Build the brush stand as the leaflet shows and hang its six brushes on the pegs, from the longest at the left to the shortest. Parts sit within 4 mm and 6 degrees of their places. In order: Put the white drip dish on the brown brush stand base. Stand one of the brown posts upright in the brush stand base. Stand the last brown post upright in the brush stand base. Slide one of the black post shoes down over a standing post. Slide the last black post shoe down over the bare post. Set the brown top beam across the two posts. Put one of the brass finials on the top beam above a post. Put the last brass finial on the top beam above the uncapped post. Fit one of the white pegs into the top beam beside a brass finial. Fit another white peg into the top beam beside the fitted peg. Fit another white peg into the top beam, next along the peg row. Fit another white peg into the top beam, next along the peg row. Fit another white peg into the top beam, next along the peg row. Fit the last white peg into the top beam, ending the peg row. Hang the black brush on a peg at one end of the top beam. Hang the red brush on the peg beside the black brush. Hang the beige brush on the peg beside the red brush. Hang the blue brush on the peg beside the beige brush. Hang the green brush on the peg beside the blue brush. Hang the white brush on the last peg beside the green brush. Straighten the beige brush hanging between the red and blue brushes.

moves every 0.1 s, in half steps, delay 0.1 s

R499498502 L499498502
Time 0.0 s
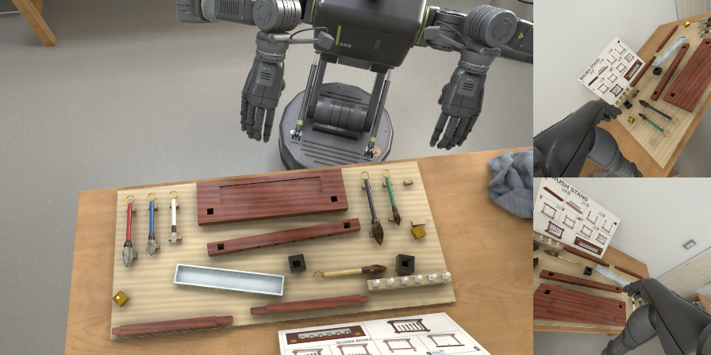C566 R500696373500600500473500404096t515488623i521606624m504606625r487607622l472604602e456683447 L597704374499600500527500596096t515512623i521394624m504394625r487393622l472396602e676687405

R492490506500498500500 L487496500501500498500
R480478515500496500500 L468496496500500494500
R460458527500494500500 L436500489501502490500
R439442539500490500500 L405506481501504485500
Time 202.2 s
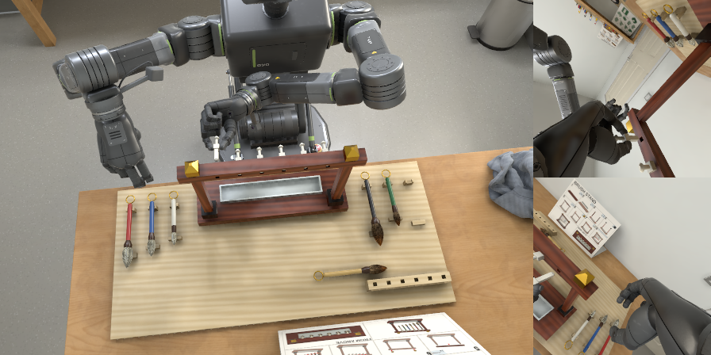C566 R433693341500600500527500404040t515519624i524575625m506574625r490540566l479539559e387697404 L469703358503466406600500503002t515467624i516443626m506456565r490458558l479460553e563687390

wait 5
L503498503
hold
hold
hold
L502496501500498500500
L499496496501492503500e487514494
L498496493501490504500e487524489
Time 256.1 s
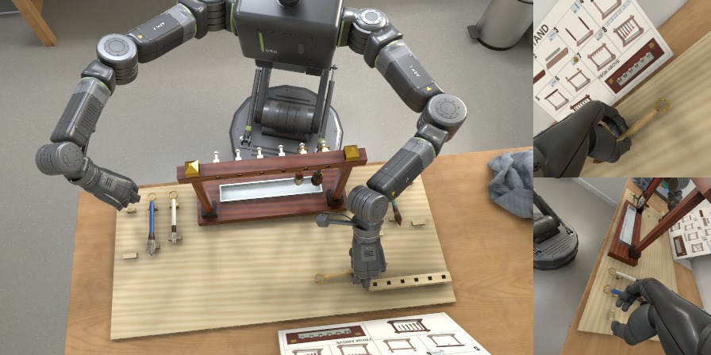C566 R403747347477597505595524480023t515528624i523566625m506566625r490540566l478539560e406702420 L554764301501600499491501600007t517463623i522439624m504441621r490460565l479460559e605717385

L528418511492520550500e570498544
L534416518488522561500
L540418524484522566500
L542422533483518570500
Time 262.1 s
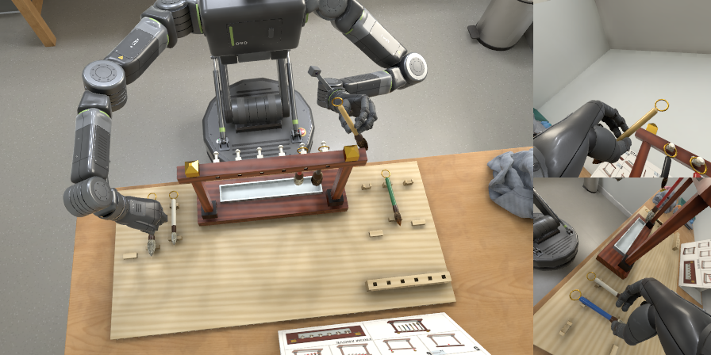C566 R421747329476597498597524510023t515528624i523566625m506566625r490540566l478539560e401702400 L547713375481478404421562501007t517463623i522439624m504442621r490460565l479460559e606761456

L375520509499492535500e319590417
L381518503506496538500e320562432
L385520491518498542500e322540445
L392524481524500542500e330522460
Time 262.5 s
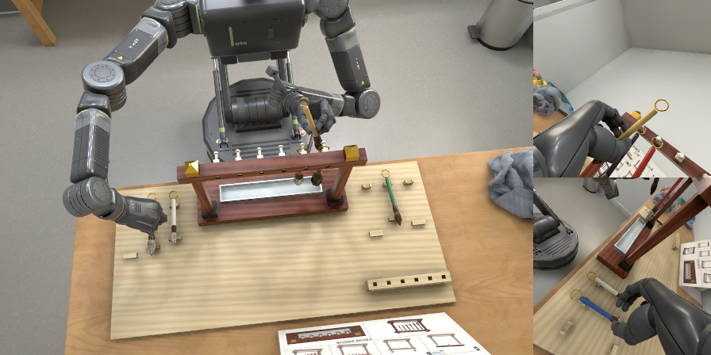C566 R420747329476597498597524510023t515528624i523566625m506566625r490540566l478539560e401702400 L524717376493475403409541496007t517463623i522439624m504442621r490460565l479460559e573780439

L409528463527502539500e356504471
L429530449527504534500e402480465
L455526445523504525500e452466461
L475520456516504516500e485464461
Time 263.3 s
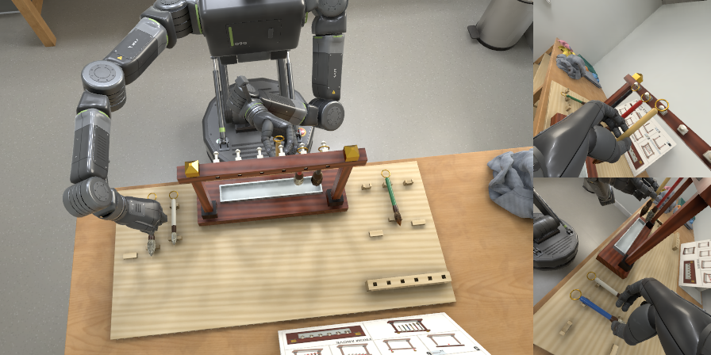C566 R420747329476597498597524510023t515528624i523566625m506566625r490540566l478539560e401702400 L505726363496497400401512504007t517463623i522439624m504442621r490460565l479460559e543776427

hold
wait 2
L504498501
L506498502
hold
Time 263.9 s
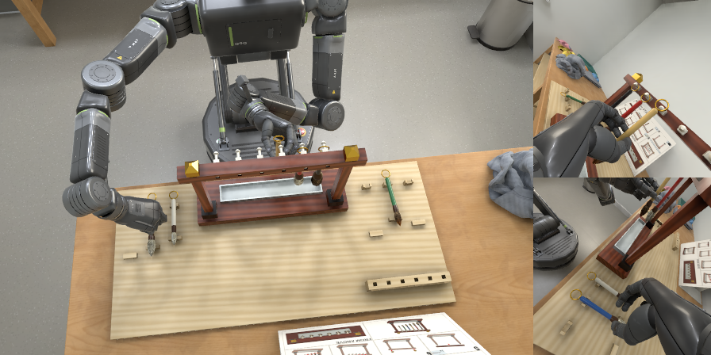C566 R420747329476597498597524510023t515528624i523566625m506566625r490540566l478539560e401702400 L505726363495497400401512504007t517463623i522439624m504442621r490460565l479460559e543776427

hold
hold
L503500497498502499500
L506502489498504499500
L508502482498504499500
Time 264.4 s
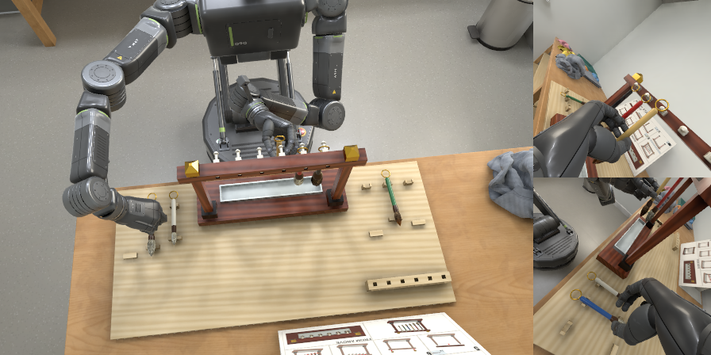C566 R420747329476597498597524510023t515528624i523566625m506566625r490540566l478539560e401702400 L505726363495496400401512505007t517463623i522439624m504442621r490460565l479460559e543777427

L507500479
L504498476
L504498476
L504502482
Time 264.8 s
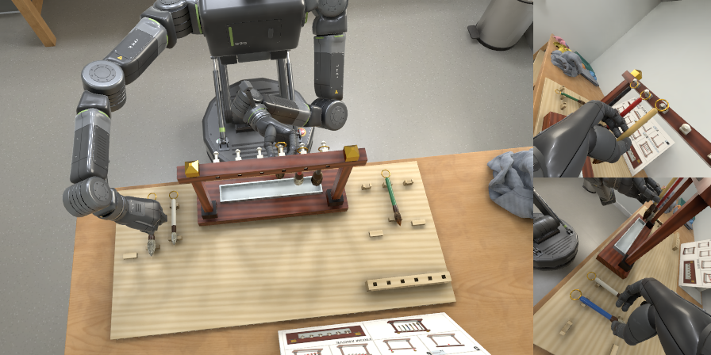C566 R420747329476597498597524510023t515528624i523566625m506566625r490540566l478539560e401702400 L506727358493496400401512506007t517463623i522439624m504442621r490460565l479460559e545776427

L503506491
L503506497
L502502501
hold
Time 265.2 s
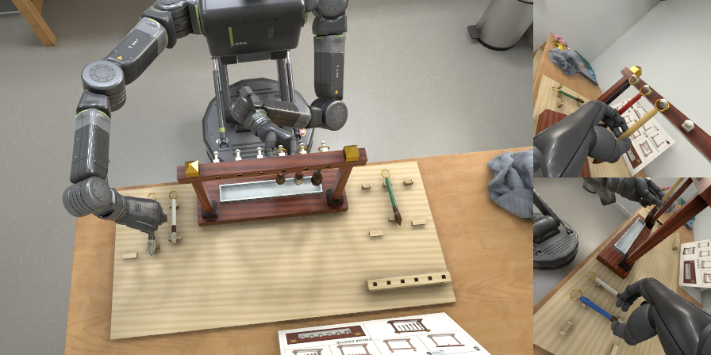C566 R420747329476597498597524510023t515528624i523566625m506566625r490540566l478539560e401702400 L506728355493496400401512506007t517463623i522439624m504442621r490460565l479460559e545776427

hold
R501516504t500497500i500503500m500503500 L501500503t500493498i500503499m500503499
R498534506t500496500i500504500m500504500 Lt500498500i500501500m500501500
R497548508 Lt500501500i500499500m500499500
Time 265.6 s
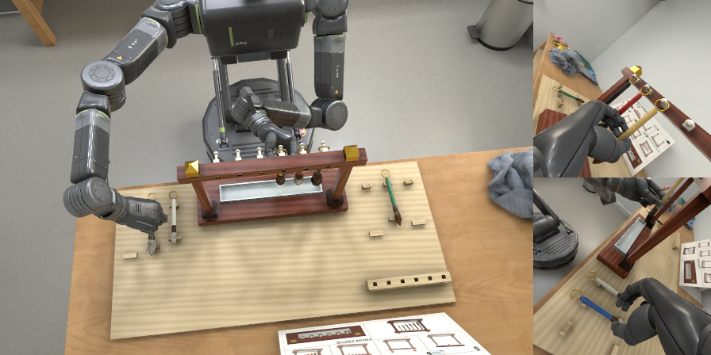C566 R420749330476597498597524510026t515526624i523567625m506567625r490540566l478539560e400702400 L506728355493496400401512506007t517463623i522439624m504441621r490460565l479460559e545776427

R498546506499502502500 L501496503t500501500m500499500
R501530504 Li500499500
L503498505
L503498509e507498498
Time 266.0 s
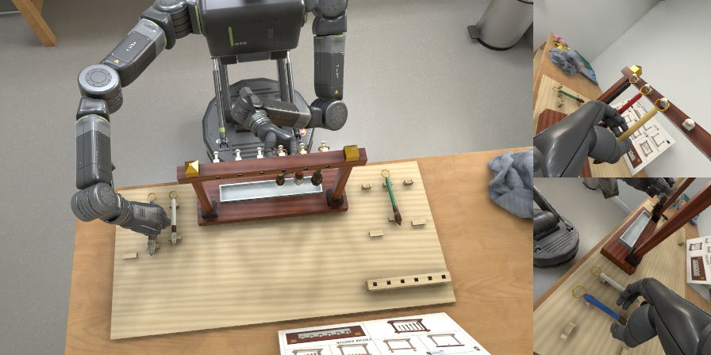C566 R420757330475597498596525509031t515524624i523570625m506570625r490540566l478539560e397706401 L506728355493496400401512506010t517465624i522438624m504440621r490460565l479460559e545777427

L503498518
L503496530
L505498542
L518494554494502498500
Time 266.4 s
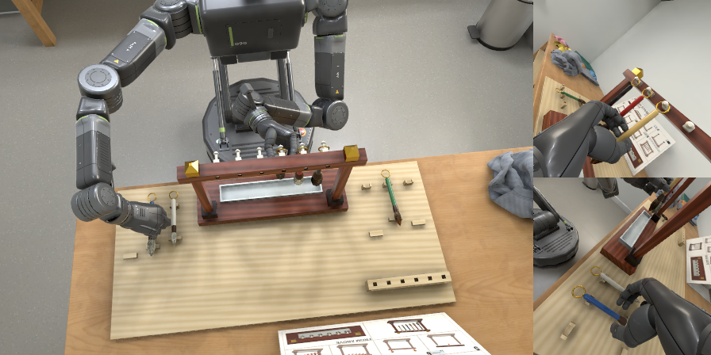C566 R420757330475597498596525509031t515524624i523570625m506570625r490540566l478539560e397706401 L506728359493496400401512506010t517464624i522438624m504440622r490460565l479460559e546777427

L536490563489504494500
L565482564480506489500i500502500e590510528
L590474558475508487500t499505500i501500500m501498501e615512547
L613466540472508482500t499506500i501499501m502497502r500500501l500500501e637504564
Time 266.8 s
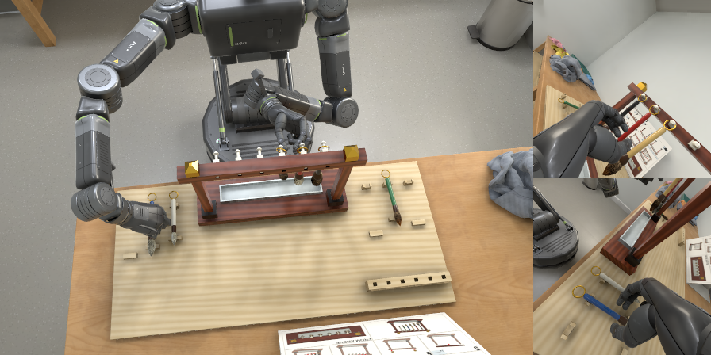C566 R420757330476597498596525509031t515524624i523570625m506570625r490540566l478539560e397706401 L515726370490488401402518508010t517464624i522439624m504440622r490460565l479460559e555780431

L625460525474508477500i501497501m502497503e655484573
L630456508478506470500t499503500m502497502e671450574
L630458497484506465500t499502501m501498502e670422580
L630454490492504460500e662398590
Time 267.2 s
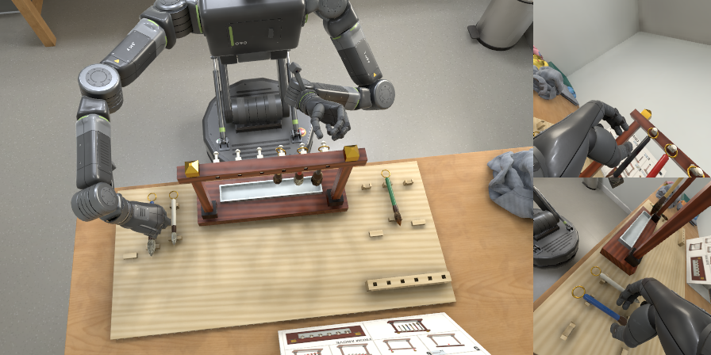C566 R420757330475597498596525509031t515524624i523570625m506570625r490540566l478539560e397706401 L538718374481475405407535509019t516470624i523436625m506436624r490460566l478460559e584777444

L625454491499504458500e648380600
L615452496506504456500i500499501l500501500
L601454500510504457500
L576462506512504464500
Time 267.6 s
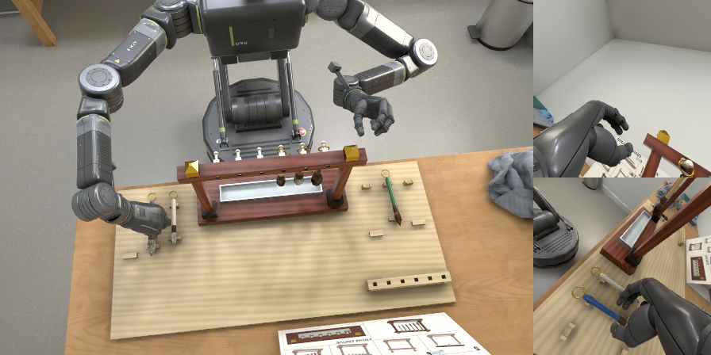C566 R420756330475597498596525509031t515524624i523570625m506570625r490540566l478539560e397706401 L561710372471482406421560513021t515472625i523435625m506435625r490460566l478461560e613755463

L550472508511502474500
L523484506507500485500
hold
hold
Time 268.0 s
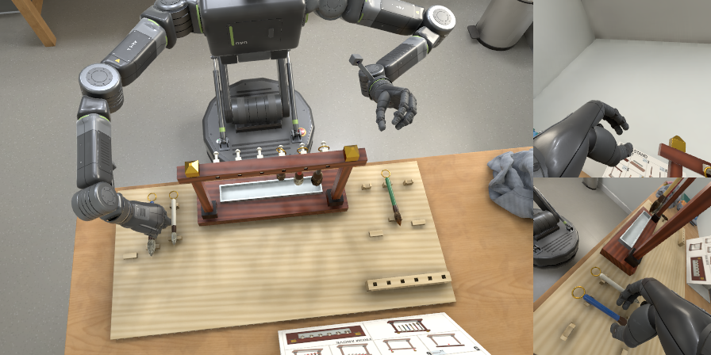C566 R420756330475597498596525509031t515524624i523570625m506570625r490540566l478539560e397706401 L569705373467492406432571518021t515472625i523435626m506435625r490460566l478461560e622737477

L499498502
hold
hold
hold
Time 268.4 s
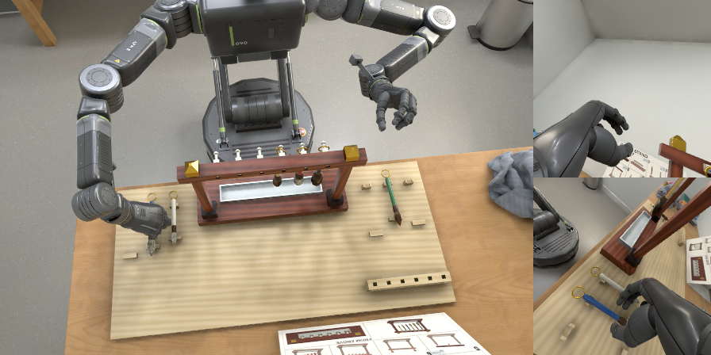C566 R420756330475597498596525509031t515524624i523570625m506570625r490540566l478539560e397706401 L569705373468492406432571518021t515472625i523435626m506435625r490460566l478461560e622737477

hold
L497498501
hold
hold
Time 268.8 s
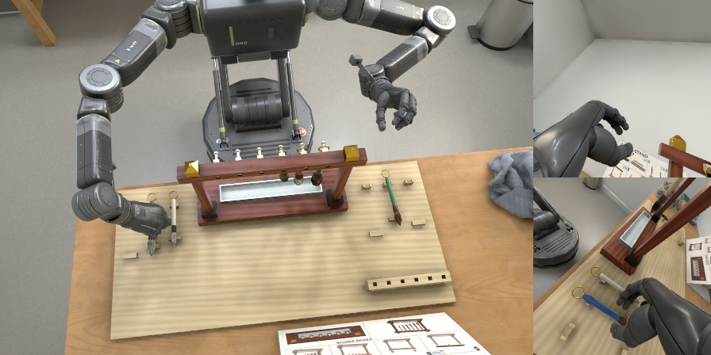C566 R420756330475597498596525509031t515524624i523570625m506570625r490540566l478539560e397706401 L569705373468492406432571518021t515472625i523435626m506435625r490460566l478461560e622737477

L499498504
hold
hold
hold
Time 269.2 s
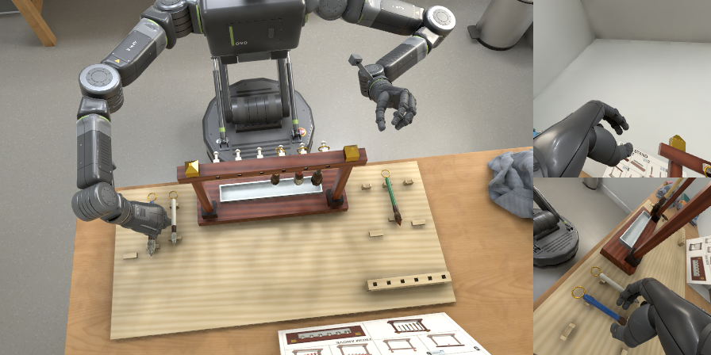C566 R420756330475597498596525509031t515524624i523570625m506570625r490540566l478539560e397706401 L569706373468492406432571518021t515472625i523435626m506435625r490460566l478461560e622737477

hold
hold
hold
hold
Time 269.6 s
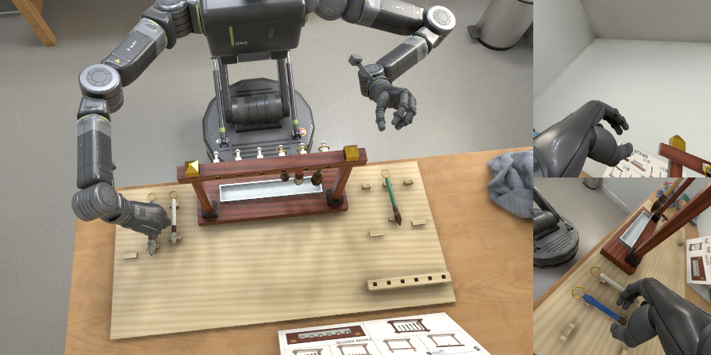C566 R420756330475597498596525509031t515524624i523570625m506570625r490540566l478539560e397706401 L569706373468492406432571518021t515472625i523435626m506435625r490460566l478461560e622737477

hold
hold
hold
hold
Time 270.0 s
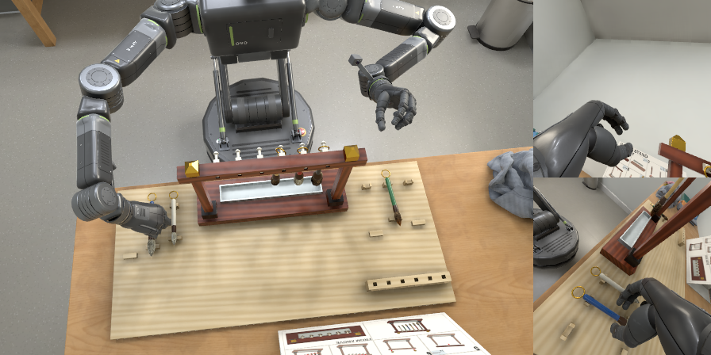C566 R420756330475597498596525509031t515524624i523570625m506570625r490540566l478539560e397706401 L569706373468492406432571518021t515472625i523435626m506435625r490460566l478461560e622737477

hold
hold
hold
hold
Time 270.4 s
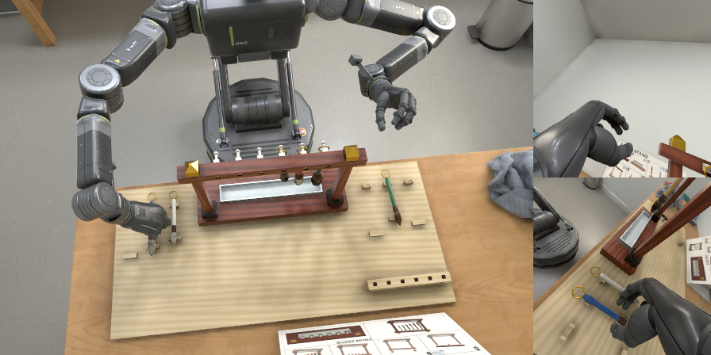C566 R420756330475597498596525509031t515524624i523570625m506570625r490540566l478539560e397706401 L569706373468492406432571518021t515472625i523435626m506435625r490460566l478461560e622737477

hold
hold
hold
hold
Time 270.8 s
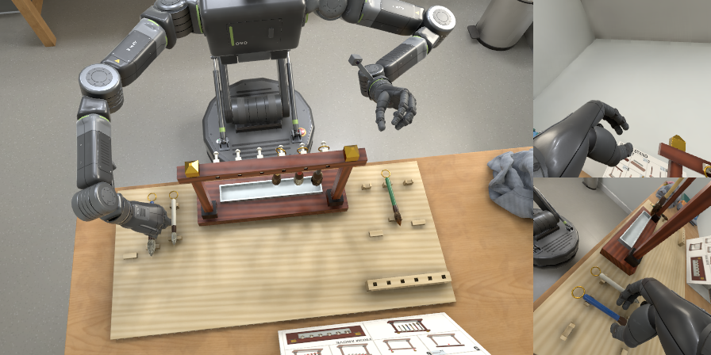C566 R420756330475597498596525509031t515524624i523570625m506570625r490540566l478539560e397706401 L569706373468492406432571518021t515472625i523435626m506435625r490460566l478461560e622737477

R499518504t500504500i500499500m500498500
R497536503499500497500t500503499i500501500m500499500
R497544503t500507499i500498500m500498500r500500499l501500499
R497532501t500501500i500497500m500498500r500500501l501500500
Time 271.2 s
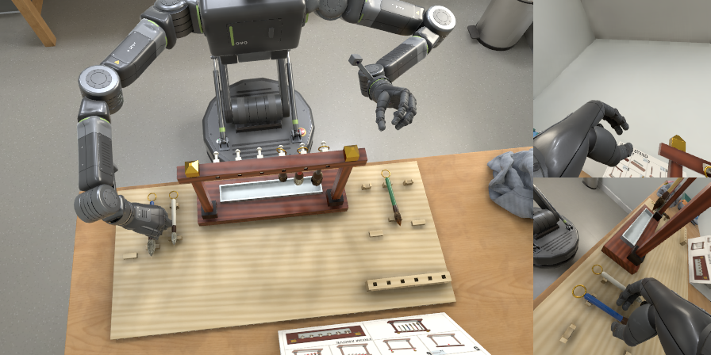C566 R420761330476597497597524509028t515527624i523570625m506569625r490540566l478539560e396708401 L569706373468492406432571518021t515472625i523435626m506435625r490460566l478461560e622737477

R501518503t500502500i500499500m500499500r500501500
Rt500498501m500499501r500500501
Rt500501500i501500500m500499500
Rt501506499i500497500m500497499r500500498l500500498
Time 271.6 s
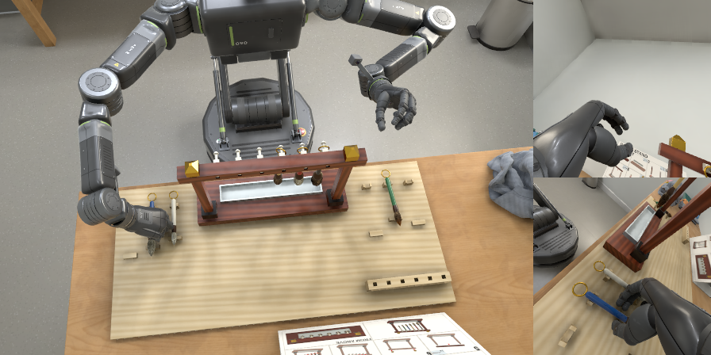C566 R420765330476597497597524509025t515528624i523568625m506567625r490540566l479539560e395710401 L569706373468492406432571518021t515472625i523435626m506435625r490460566l478461560e622737477

Rt500501500i500501500m500499500r500500499l500499500
Rt500505500i498498500m499497500r500500501
Rt501509499i498494499m499494498r500500501l500500501
Rt501510498i499494499
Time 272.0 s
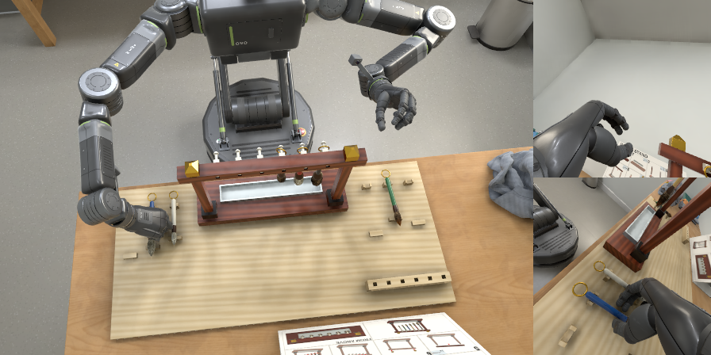C566 R420765330476597497597524509019t515532624i523567625m506565625r490540566l479538559e395710401 L569706373468492406432571518021t515472625i523435626m506435625r490460566l478461560e622737477

Rt502511497i500494498m499494497
Rt501512496i500494498m499495497
hold
Rt500512496i499494498m499495497
